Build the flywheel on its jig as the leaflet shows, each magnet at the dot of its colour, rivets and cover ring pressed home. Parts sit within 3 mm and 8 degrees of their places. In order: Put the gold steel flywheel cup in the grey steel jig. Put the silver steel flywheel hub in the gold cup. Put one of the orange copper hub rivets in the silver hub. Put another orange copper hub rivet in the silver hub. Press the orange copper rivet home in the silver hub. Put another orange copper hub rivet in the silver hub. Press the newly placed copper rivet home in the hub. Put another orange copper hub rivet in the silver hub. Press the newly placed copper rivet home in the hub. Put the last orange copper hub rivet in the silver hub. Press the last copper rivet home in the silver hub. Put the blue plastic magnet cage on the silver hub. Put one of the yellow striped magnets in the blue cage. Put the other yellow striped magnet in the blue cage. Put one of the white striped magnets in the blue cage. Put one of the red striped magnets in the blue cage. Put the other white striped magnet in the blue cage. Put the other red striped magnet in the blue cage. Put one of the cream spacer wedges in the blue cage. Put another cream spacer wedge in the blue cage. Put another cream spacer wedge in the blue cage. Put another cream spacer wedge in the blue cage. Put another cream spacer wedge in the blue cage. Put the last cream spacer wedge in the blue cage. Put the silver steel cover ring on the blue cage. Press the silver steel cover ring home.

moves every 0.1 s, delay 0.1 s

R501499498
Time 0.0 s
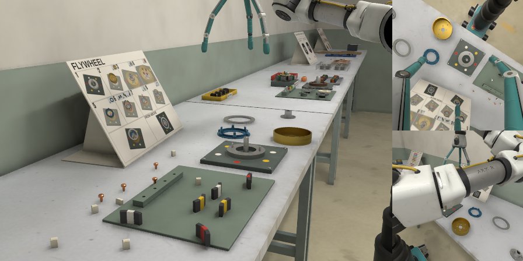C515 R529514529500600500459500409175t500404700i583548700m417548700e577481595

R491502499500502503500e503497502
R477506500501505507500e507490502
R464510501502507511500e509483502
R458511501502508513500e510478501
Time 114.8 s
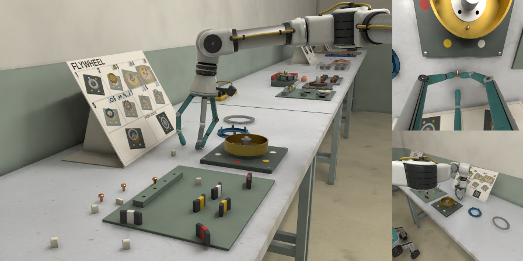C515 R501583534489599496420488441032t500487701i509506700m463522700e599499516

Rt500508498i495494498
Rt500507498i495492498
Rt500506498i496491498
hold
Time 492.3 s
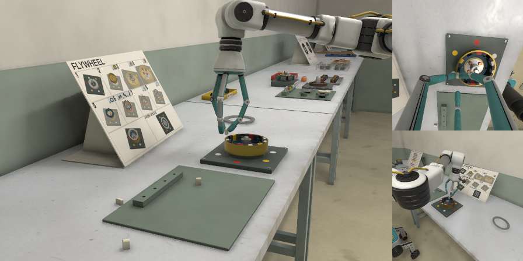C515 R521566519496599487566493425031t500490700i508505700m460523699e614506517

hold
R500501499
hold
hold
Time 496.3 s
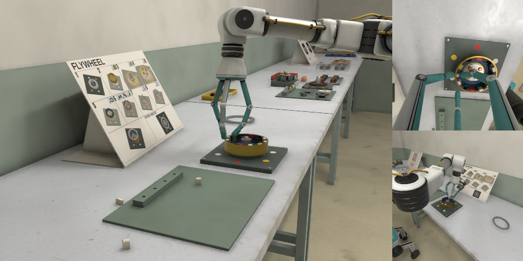C515 R522570520496599487566493426039t500484700i513508699m460523699e616507517

R500491499
R500491499
hold
hold
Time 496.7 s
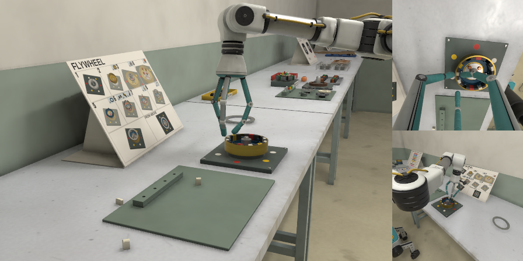C515 R522568520496599487566493426039t500484700i513508699m460524699e616507517

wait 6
R500497496
R495494487500502500500
R490491476500505500500
R486492466501507500500e490498500
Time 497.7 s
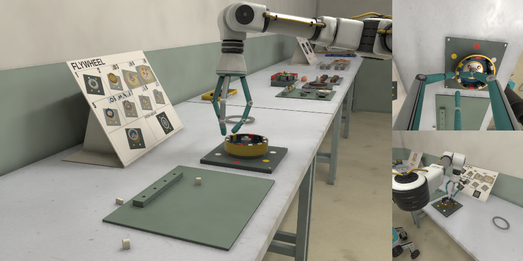C515 R521567519496599487566493425039t500484700i513508699m460523699e615507517

R484495460501509500500
R483497456501510500500
R481498452500510500500
R480499449500511500500
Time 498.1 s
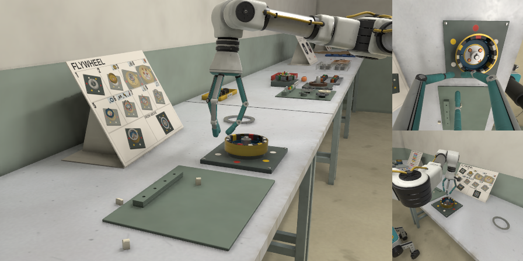C515 R517566509495599488560494420039t500484700i513508699m460523699e611506517

R479499447500511500500
R478499445500512500500e472502497
R477498444500512500500
R476498442500513500500
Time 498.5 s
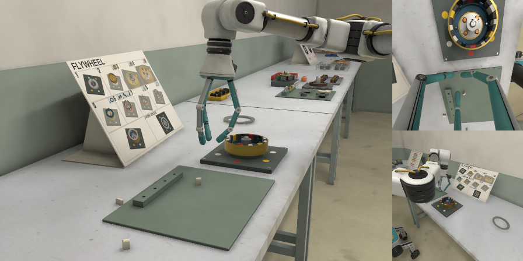C515 R509566490493599490548494412039t500484700i513508699m460523699e603508516

R476498440500513500500
R476498439499513500500
R475498439499514500500
R475498439499514500500e457502485
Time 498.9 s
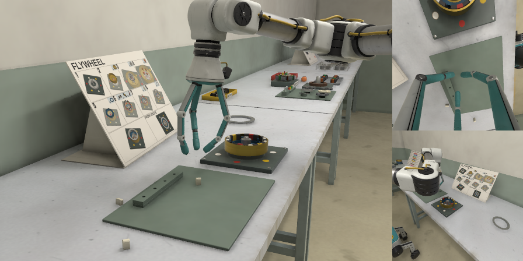C515 R501565471492599491534494406039t500484700i513508699m460523699e589509513

R475498439500514500500
R475498439500513501500
R475499439500513501500
R476499440500513501500
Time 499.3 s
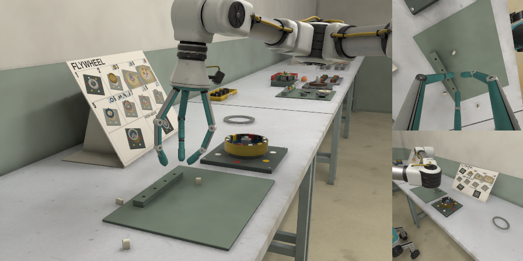C515 R492565451491599492518494402039t500484700i513508699m460523699e573509507

R476499442500513501500
R477499443499513501500
R477499446499512501500e461500469
R478499448499512501500
